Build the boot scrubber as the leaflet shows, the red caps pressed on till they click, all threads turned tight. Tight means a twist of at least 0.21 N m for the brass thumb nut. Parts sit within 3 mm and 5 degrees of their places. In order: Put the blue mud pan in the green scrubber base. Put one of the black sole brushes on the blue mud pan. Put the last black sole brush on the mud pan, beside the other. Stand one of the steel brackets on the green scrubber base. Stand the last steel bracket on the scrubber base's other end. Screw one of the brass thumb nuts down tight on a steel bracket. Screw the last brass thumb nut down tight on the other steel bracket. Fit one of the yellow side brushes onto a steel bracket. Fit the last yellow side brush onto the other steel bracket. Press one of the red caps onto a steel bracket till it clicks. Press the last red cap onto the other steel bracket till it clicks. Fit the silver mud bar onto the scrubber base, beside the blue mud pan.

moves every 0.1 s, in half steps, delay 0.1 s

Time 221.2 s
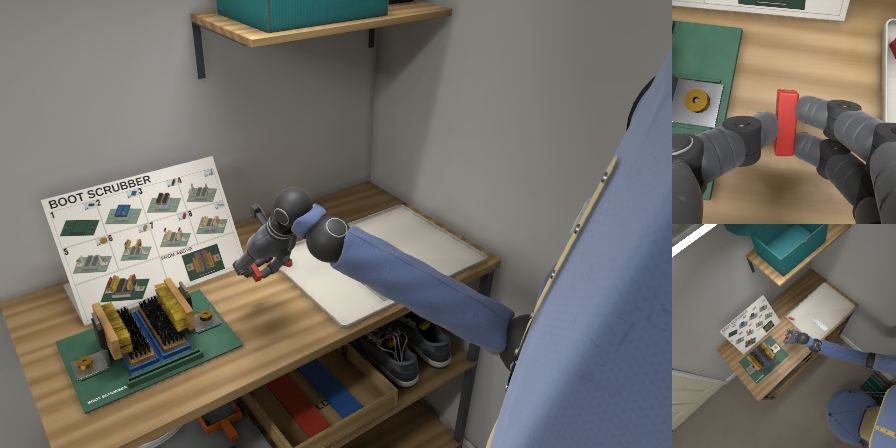C531 R453689521464585540578504562008t500486676i515517677m485516678e588683460

R405468458480506479500e357458512
R408468460479506475500e347452497
R416472463477506475500e356446490
R427476469479504477500e374446490
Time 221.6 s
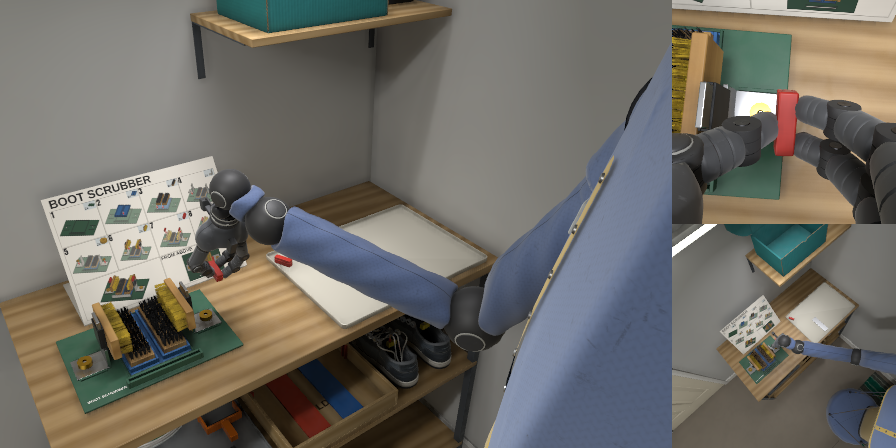C531 R433684513480594529581499558008t500486676i515517677m485516678e558672463

R439484472482504482500e397450487
R456498478488504486500
R471510486493502493500
R487510494496500498500t500530483i500473488
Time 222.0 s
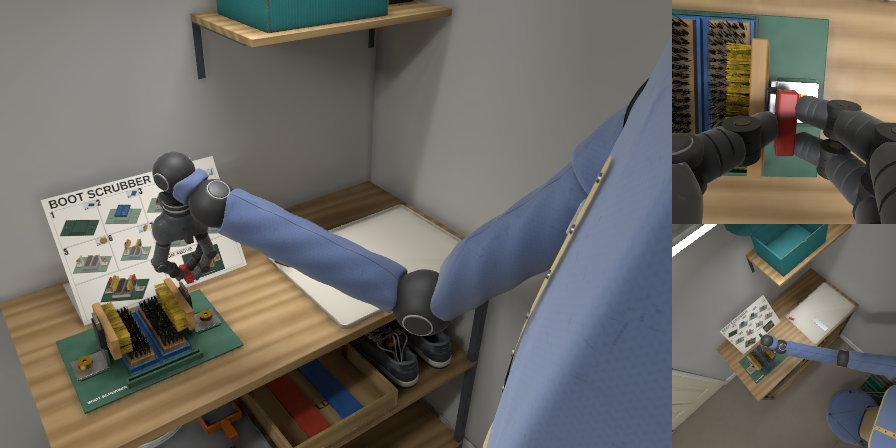C531 R422683508493598518583496556008t500486676i515517677m485516678e542664460

hold
hold
hold
R501500496
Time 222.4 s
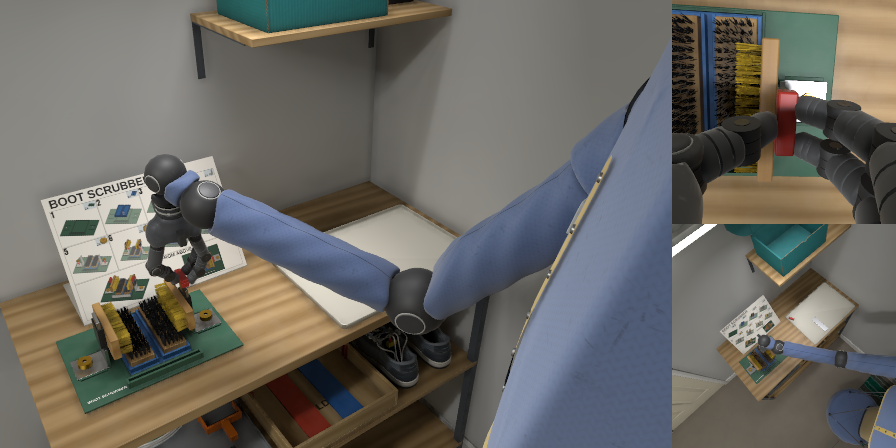C531 R420684507494598517583496556008t500486676i515516677m485516678e541664460

R503504494
R505506495
R502506496
R501506496
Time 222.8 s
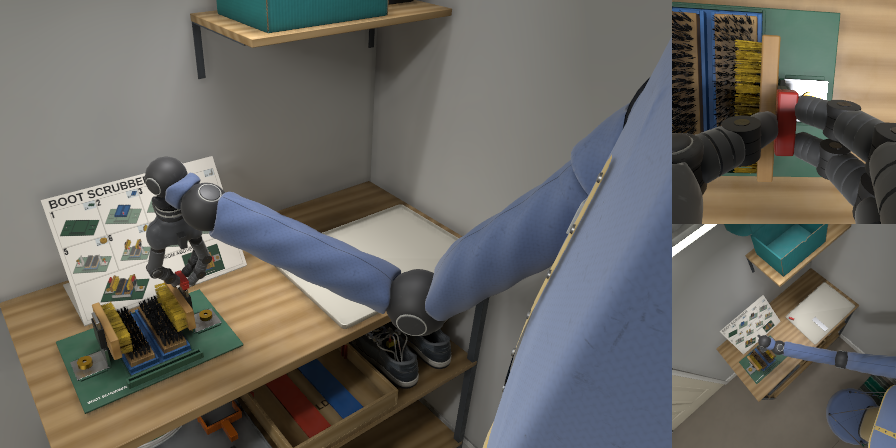C531 R421685507494598517583496556008t500486676i515516678m485516678e542665460

R501506496
R500506498
R500506498
R501506496
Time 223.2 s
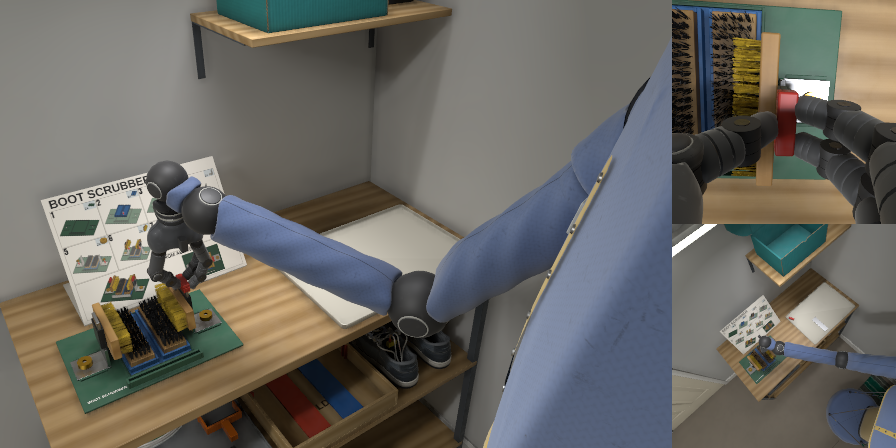C531 R421687507494598517583496556008t500486676i515516678m485516678e543665459

R501506496
R500504498
hold
hold
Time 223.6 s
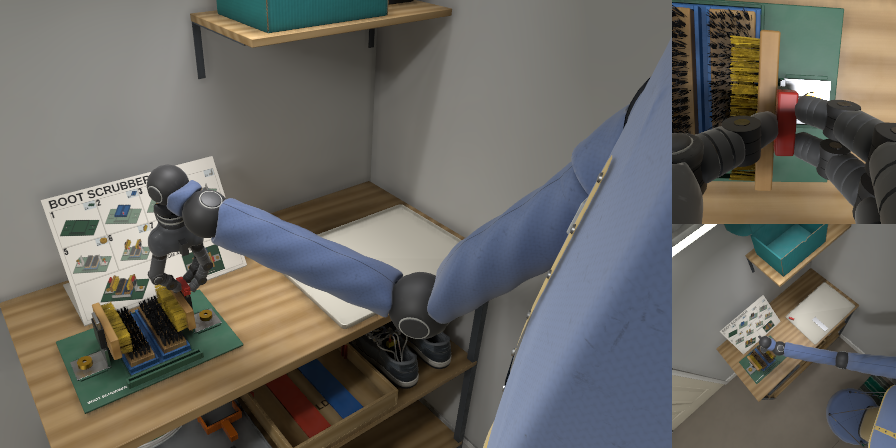C531 R421689507494598517583496556008t500486676i515516678m485516678e543666459

hold
R501500496
R501504496
R501508496i500473487m500472486
R500510498
R500514498
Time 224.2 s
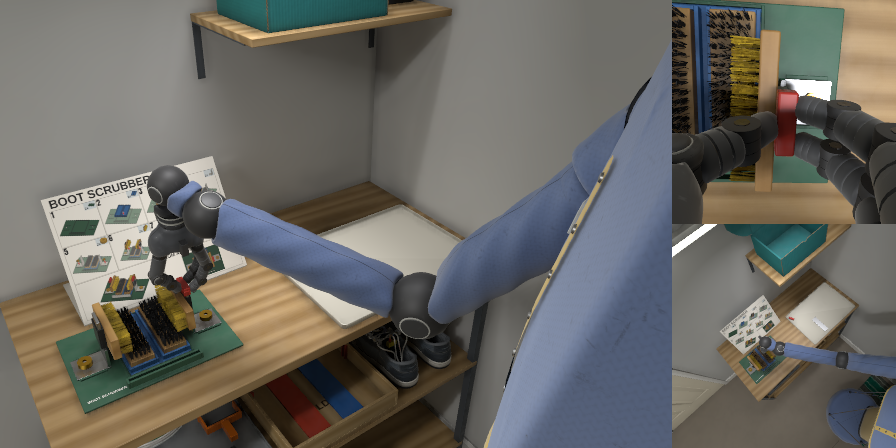C531 R421689507493598517583496556008t500486675i515516677m485516678e543666459

R500516498
hold
Rt500531482i500475489m500474488
hold
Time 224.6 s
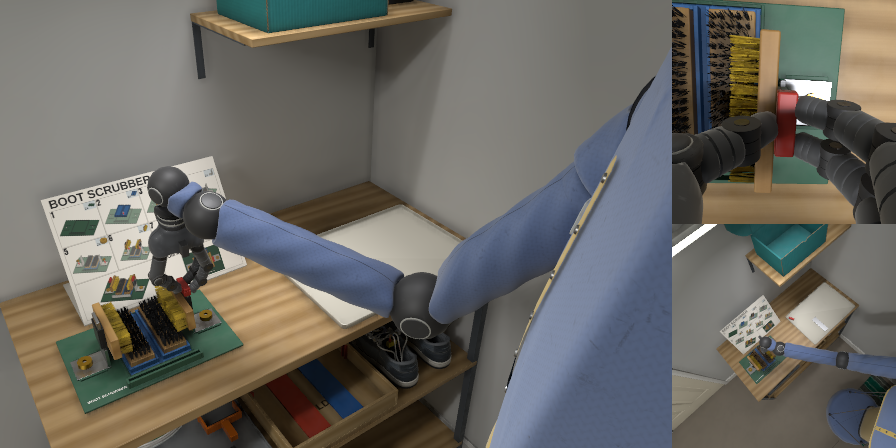C531 R421690507493598517583496556008t500486675i515516677m485516677e543666459

hold
R500508498
R500502498
R500496498
R501492496
R501492496
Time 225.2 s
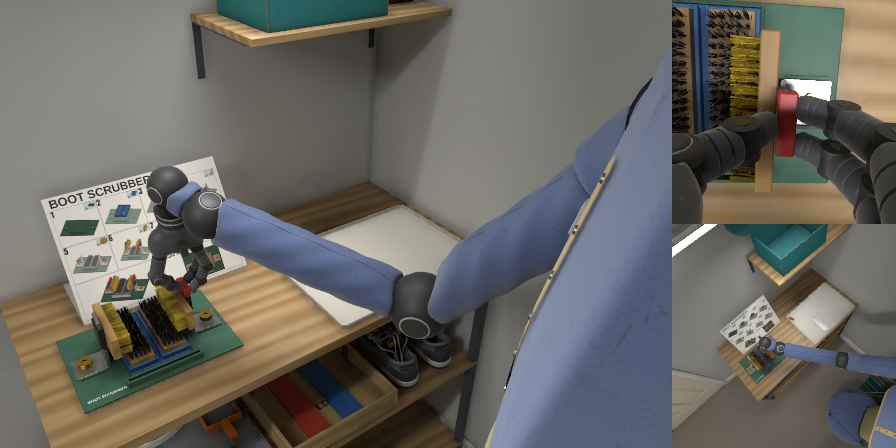C531 R421689507494598517583495556008t500486675i515516677m485516677e543666459

hold
hold
R500490498t500517492i500486495m500486495
Rt500501500i500499500m500499500
R500490498t500499500i500501500m500501500
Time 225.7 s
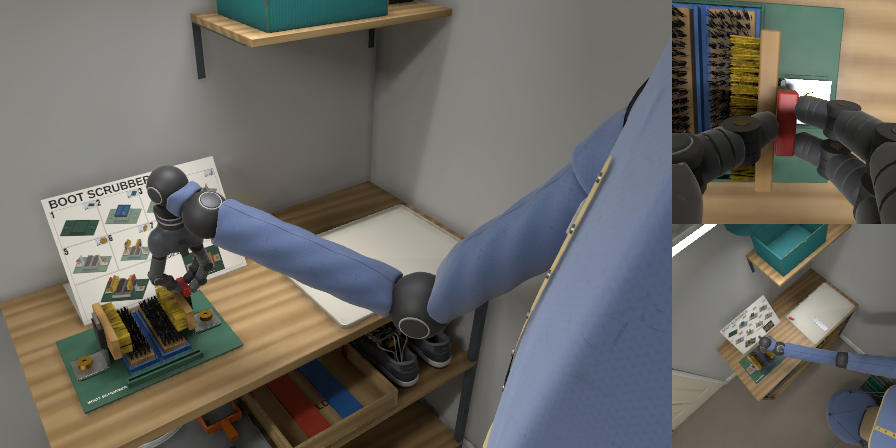C531 R421689507494598517583496556009t500485676i515517678m485516678e543666459

R501490496t500498500i500503500m500503500
Rt500497499i500503499m500503499
R500494498t500491499i500508499m500508499
R500494498t500488500i500509500m500510500
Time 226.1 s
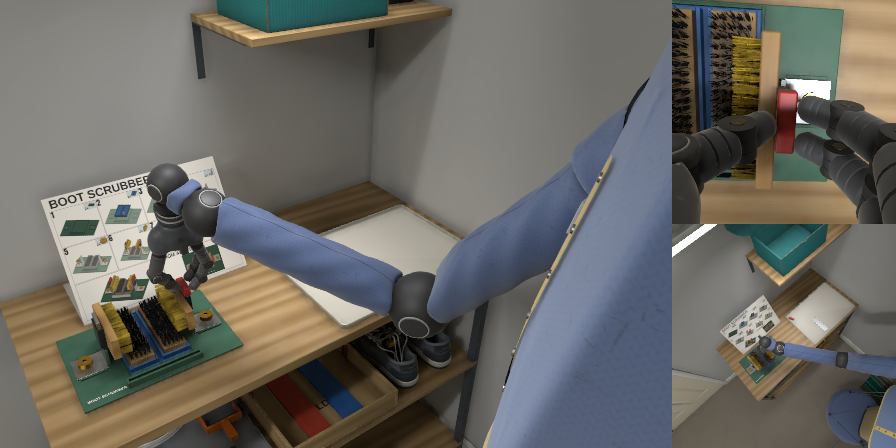C531 R421688507493598517583496556016t500482676i515520678m485520678e543665459

R502488498m500508501
R507468505502498502500t500495501
R516452516507496505500m500501500
R537466543515492512500
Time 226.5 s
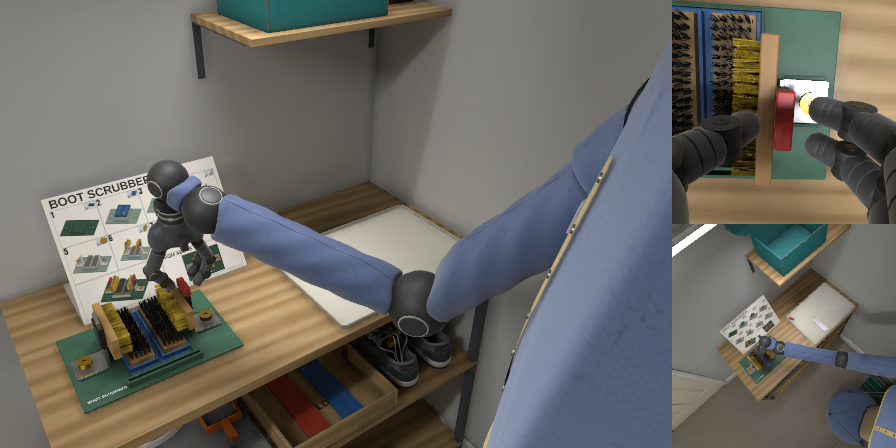C531 R421684508492598518582496557035t500471676i515528678m485528678e544665461

R556494566520486519500
R567512579521484523500
R566518581521482523500
R566524581518482520500
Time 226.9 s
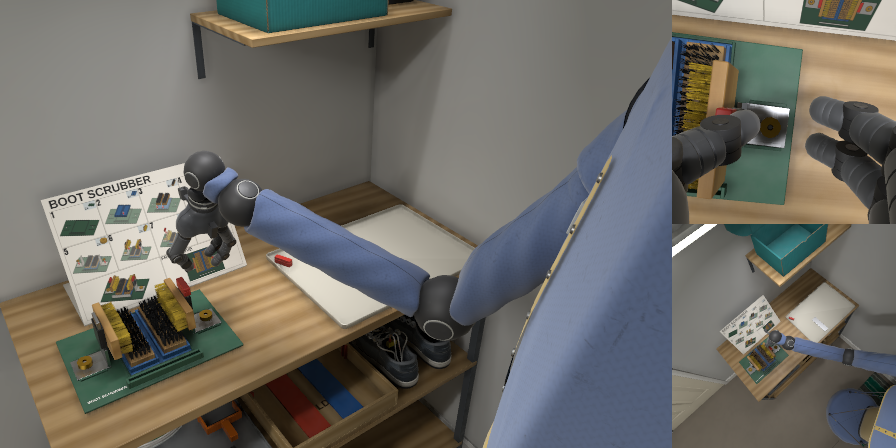C531 R433682523476593530576499564035t500470677i515528678m485528678e563675462

R562526580512484516500
R560528580505484507500
R562530582500484498500
R562536582493484489500
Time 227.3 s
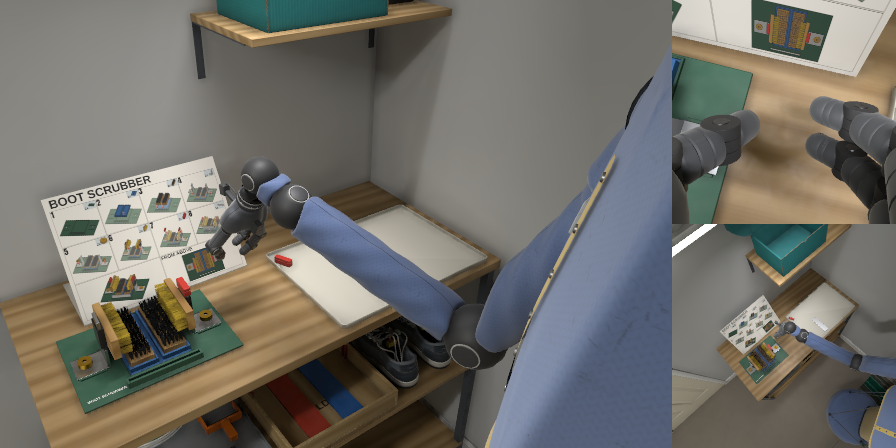C531 R446688541464588531567501574035t500470677i515528678m485528678e567681450

R560538582486484482500
R553536575483486476500
R550532571481486471500
R546528566482486469500
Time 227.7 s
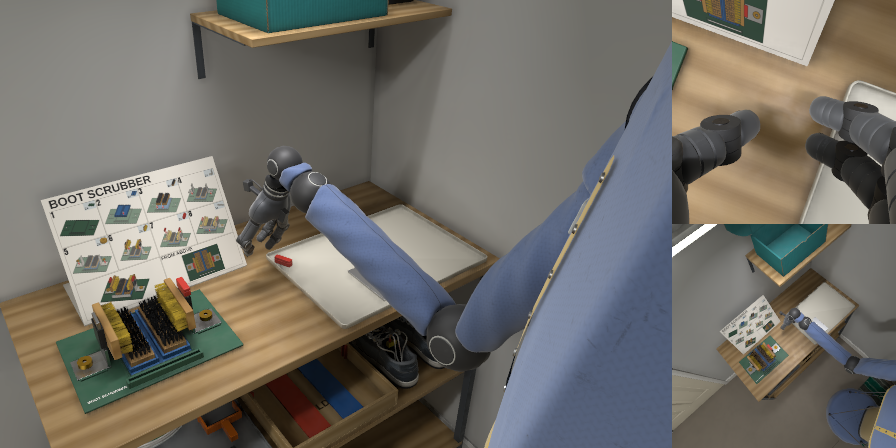C531 R459697559474595517558501581035t500470677i515528678m485528678e558675457

R543526560484488470500
R538526551485490472500
R533526544489492476500
R523528529492494485500
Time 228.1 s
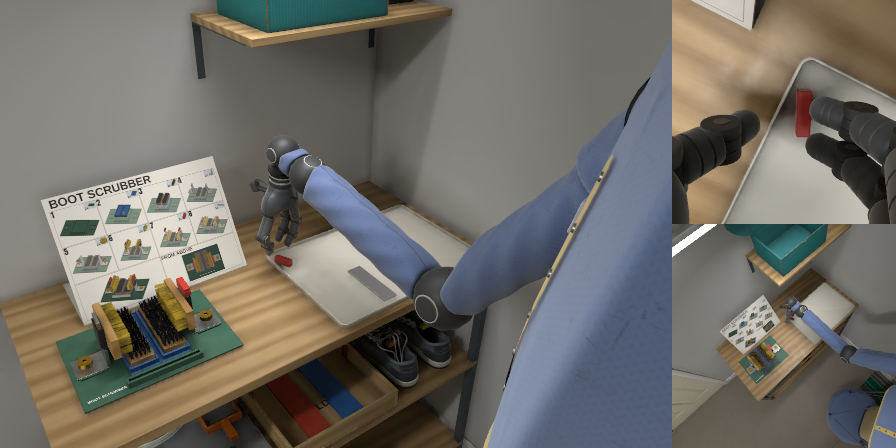C531 R468704571494600504551500586035t500470677i515528678m485528678e555666473

R516528518495496489500
R507518505
hold
hold
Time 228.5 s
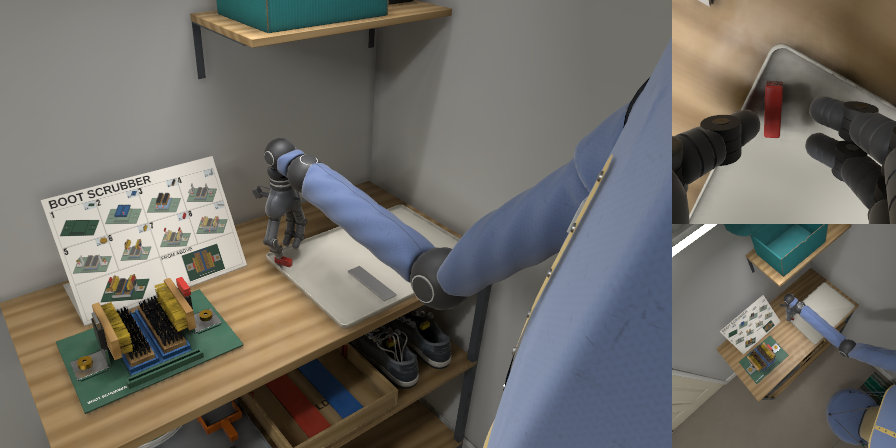C531 R471710575500600500549500587035t500470677i515528678m485528678e555664476

hold
R500478498
R500468498
R500488498
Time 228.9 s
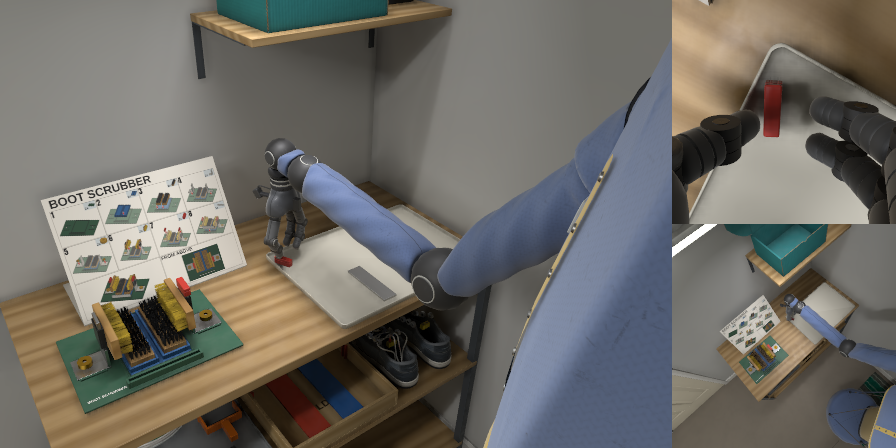C531 R471707575500600501549499587035t500470677i515528678m485528678e555663477

R502520498500502500500
R502520498
hold
hold
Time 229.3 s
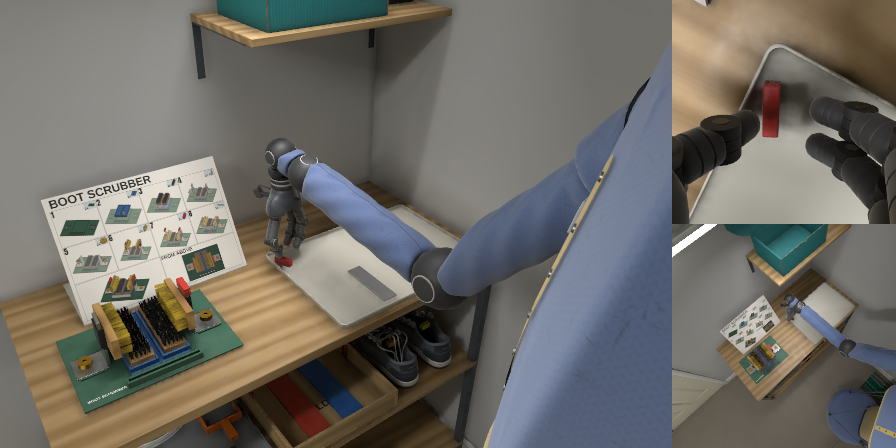C531 R471710575500600500550500587035t500470677i515528678m485528678e555664476

R501496496
R501498496
R500506498500498500500
R500514498500496500500
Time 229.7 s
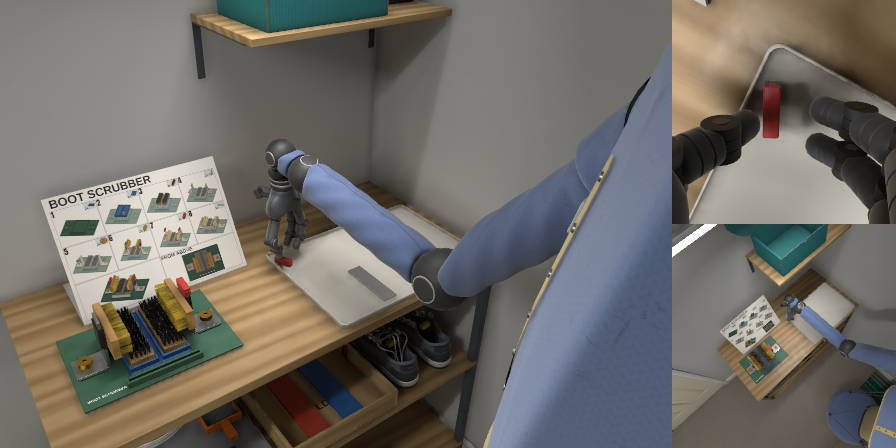C531 R471710575500600500549500587035t500470677i515528678m485528678e555664476

R500516498
R501512496
R501506496
R502502498
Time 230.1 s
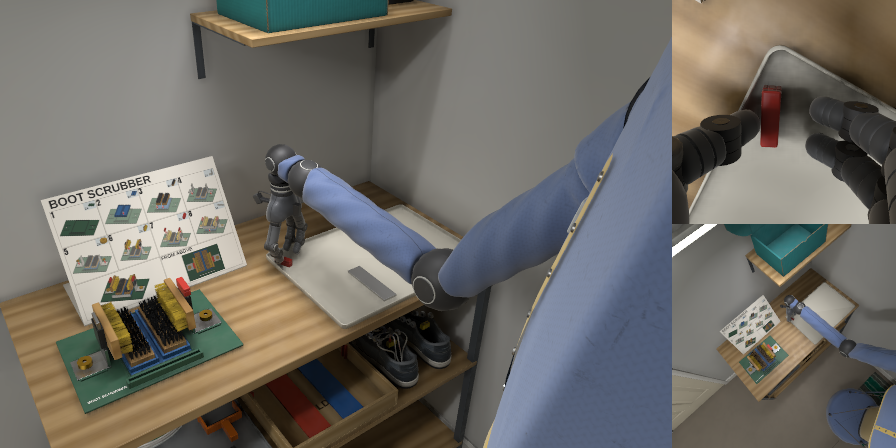C531 R471714575500600500548500588035t500470677i515528678m485528678e556664476

R503498504
R507496509
R510496513
R510496515
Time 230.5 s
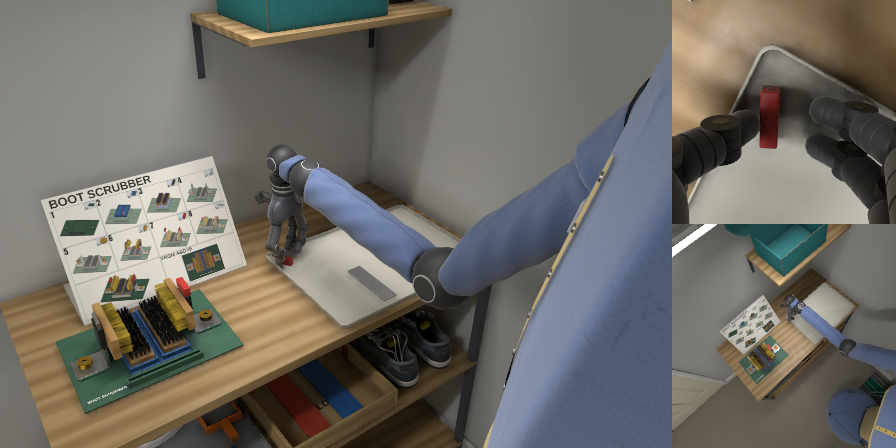C531 R472714577500600500548500588035t500470677i515528678m485528678e556663477

R507496509
hold
hold
hold
R499480494503500504500t500504500i500497500m500496500
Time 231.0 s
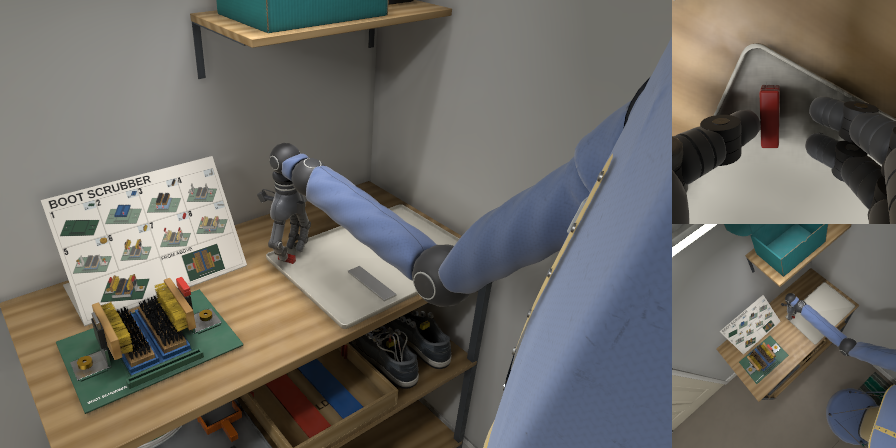C531 R473714579500600500548500588035t500470677i515528678m485528678e556663478

R499468490509500509500t500505500i500496500m500495500
R498472488513500512500t500505500i500496500
R498484486512500514500t500503500i500496500m500496500
R498490488513500512500t500507498i500495499m500495499
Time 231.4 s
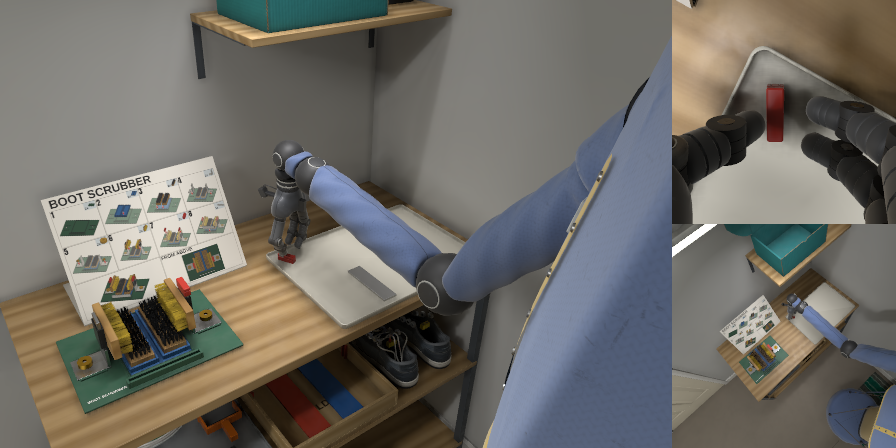C531 R472710577493600507548497588026t500475677i515525678m485524678e559668472

R499492490511500509500t500501500i500498500m500499500
hold
R501498496502500502500
R501498496
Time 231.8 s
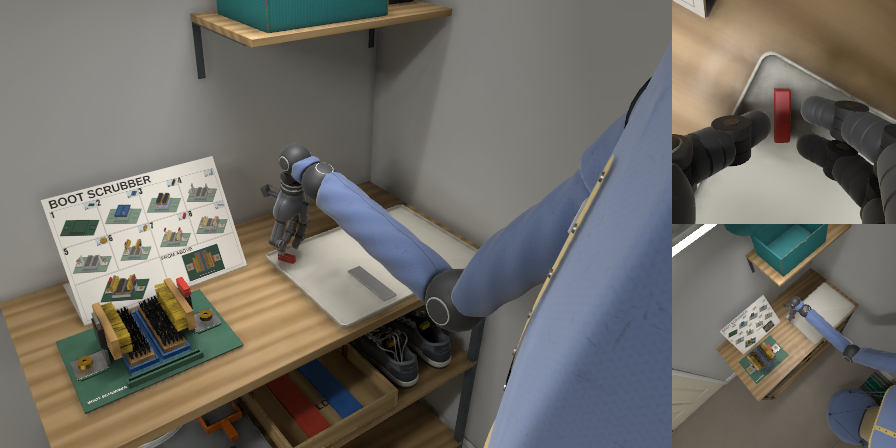C531 R472709576487598513549495587022t500477676i515522678m485522678e562671469

hold
hold
hold
R500512500500496500500
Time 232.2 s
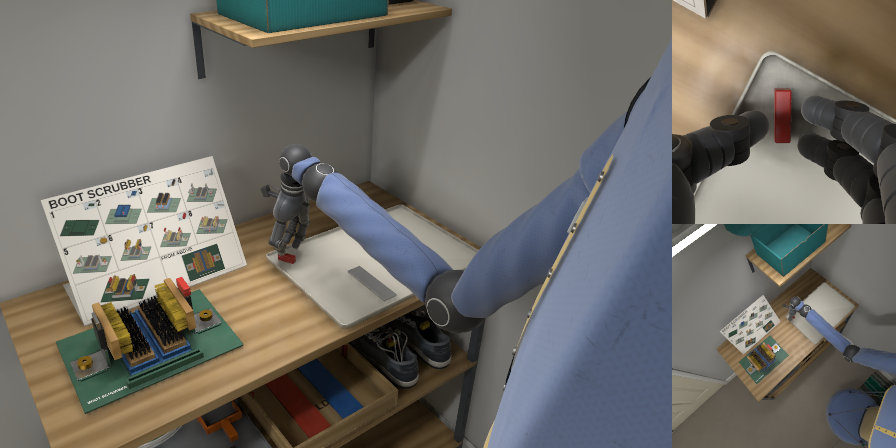C531 R472709576487598513549495587022t500477676i515522678m485522678e562671469

R500528502500492500500
R500534500
R502526498
R502514496
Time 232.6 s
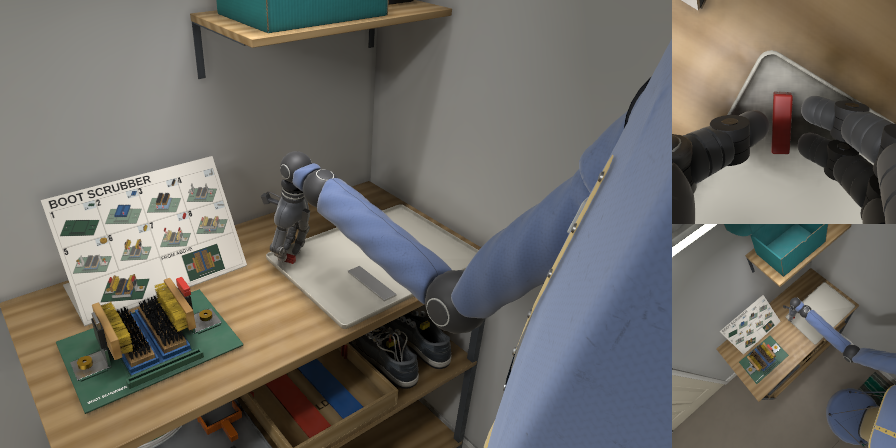C531 R472716577487598512545495589022t500477676i515522678m485522678e562671468

hold
hold
Rt500505500i500496500m500496500
hold
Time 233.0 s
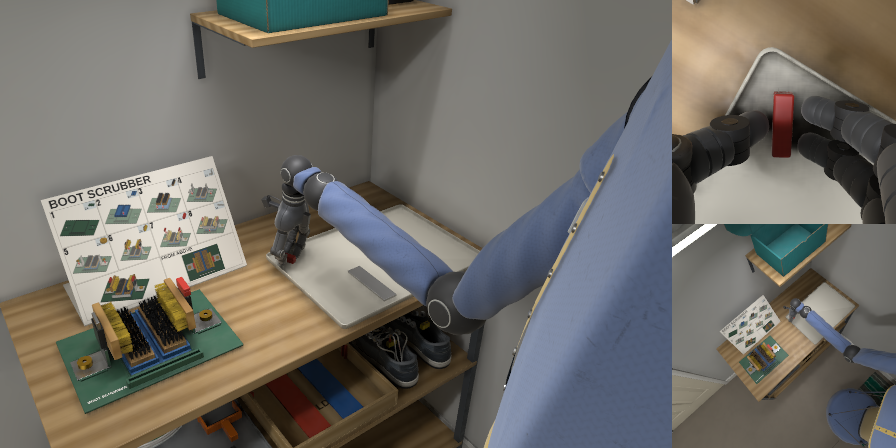C531 R472716576487598512545495589021t500478676i515521678m485522678e562672468

Ri500496500m500495500
Rt500505500i500496500m500495500
Ri500496500m500495500
Rt500499500i500499500m500499500
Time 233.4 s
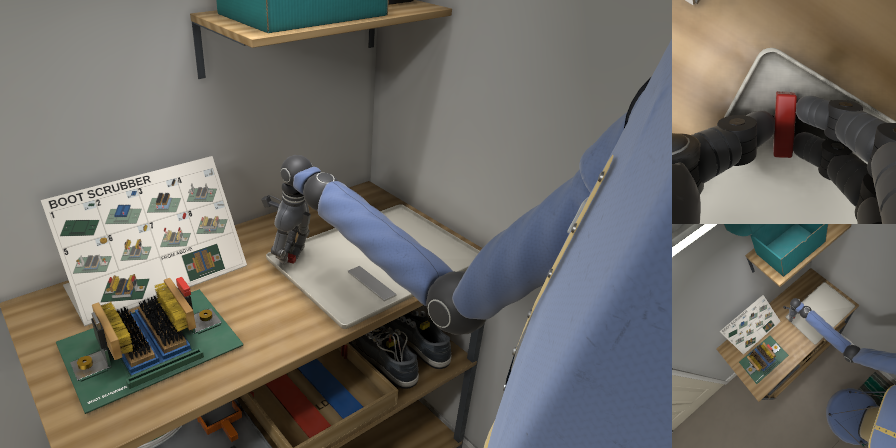C531 R472716577487598512545495589012t500483677i515517678m485517678e562672468

Rt500512495i500491497m500491497
Rt500525487i500482492m500481491
Rt500534481i500475488m500474487
Rt500531482
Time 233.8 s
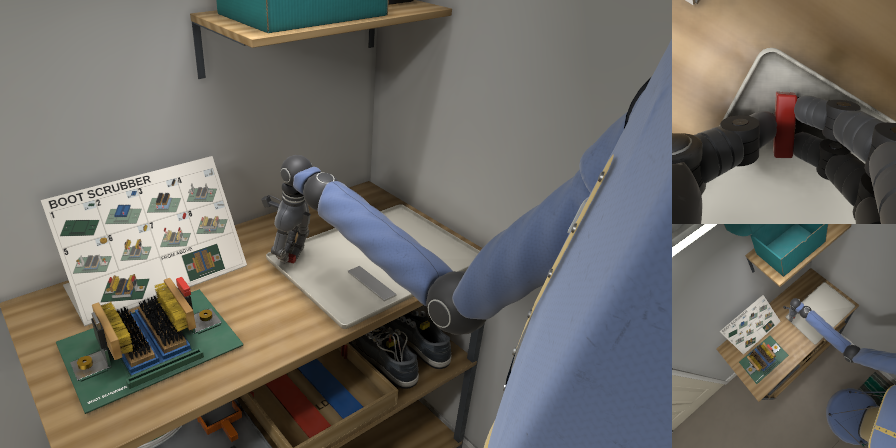C531 R472716577487598512545495589008t500485676i515516677m485516677e562672468

Rt500531482i500474488m500474488
R500496498
Rt500531483
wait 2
R501468496
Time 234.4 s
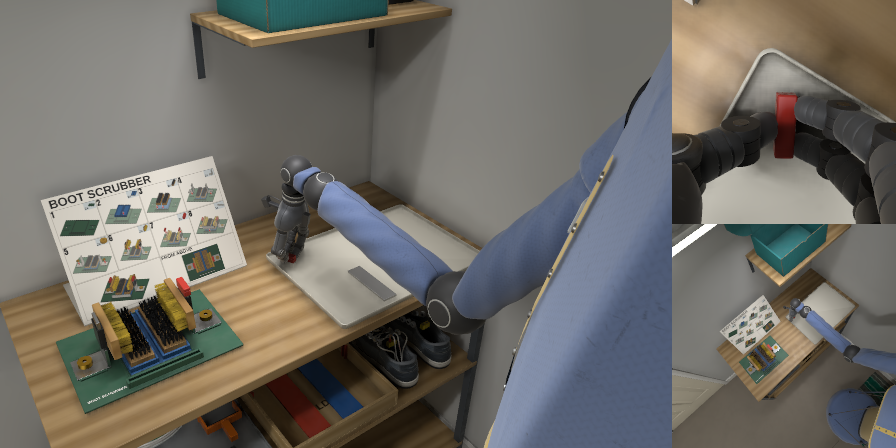C531 R472716577487598512545495589008t500485675i515516677m485516677e562671468

R497440494
R486418484501502504500
R476414469501504506500
R460424451503506508500e472498478
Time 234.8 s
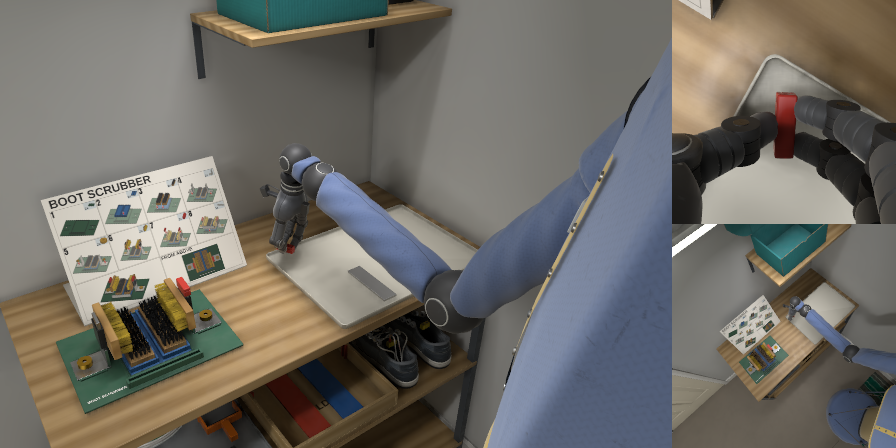C531 R470704574485598513546495588008t500485675i515516677m485516677e560671467

R446442437505510511500
R437458426504510513500
R435464423504510515500
R433466423506512515500
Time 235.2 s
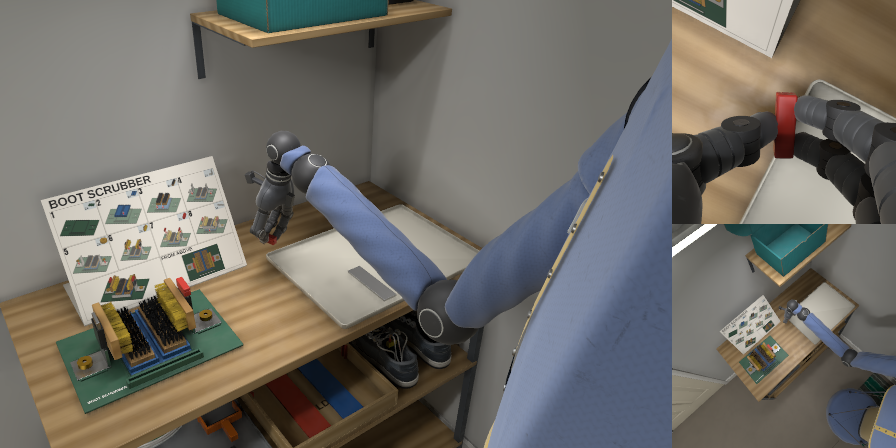C531 R458692561478596518552497585008t500485675i515516677m485516677e557673459

R435466425506512515500
R435470423504510513500
R431470421505510511500
R431470423505510509500
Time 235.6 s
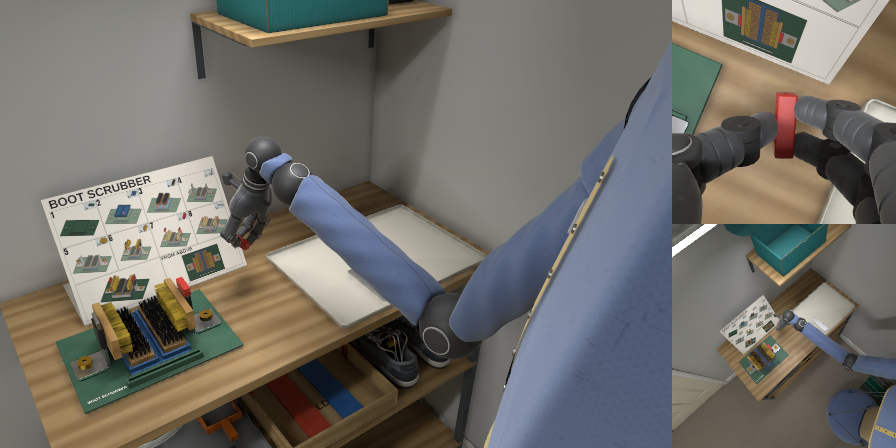C531 R443686545471593524560498580008t500485675i515516677m485516677e558675455

R431472423503510506500
R431474425501512504500
R431476423500512502500
R431478421498510500500
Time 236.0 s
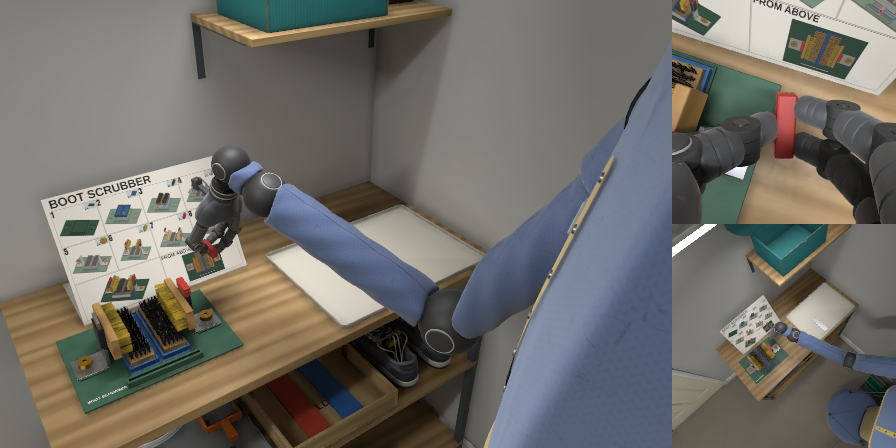C531 R428681529470591529567499574008t500485675i515516677m485516677e555672460

R429478421496510499500
R429480421495510495500
R429484421493510493500
R427484420491510491500
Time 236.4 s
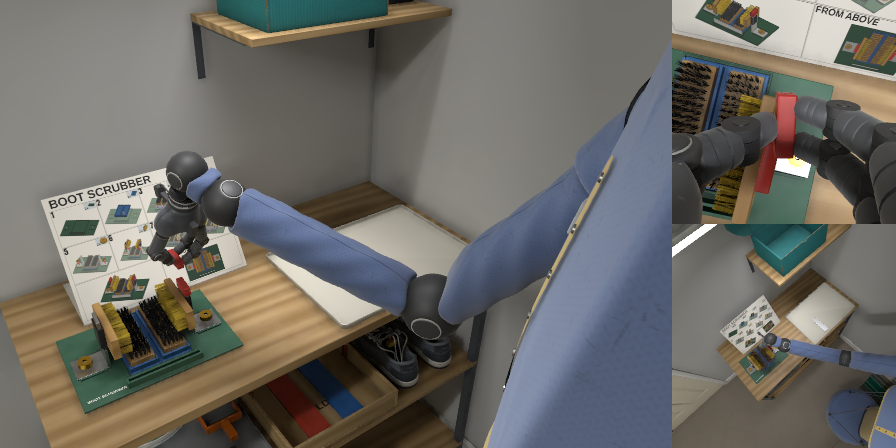C531 R413677513474592529573499569008t500485675i515516677m485516677e544665462

R427486420491512491500
R429486423491512489500
R429488423489510489500
R431490423487510490500
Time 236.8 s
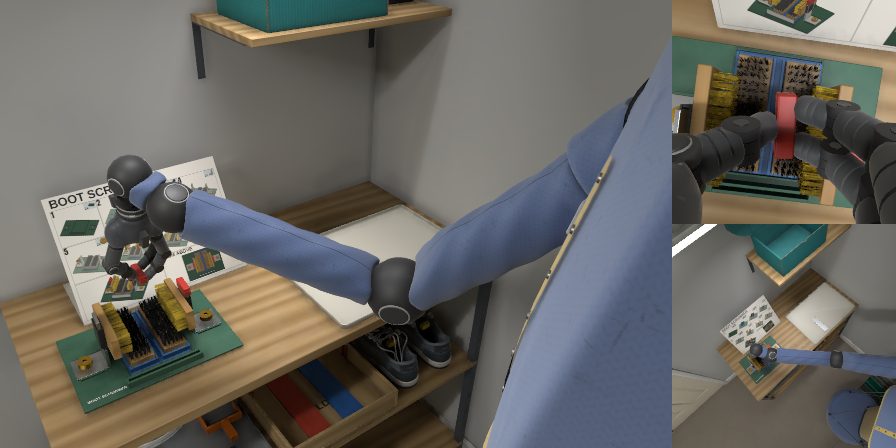C531 R397675496484596525578497562008t500485675i515516677m485516677e526654457

R437496427489510491500
R447510439491508493500
R461526455495506495500
R479538473496504498500
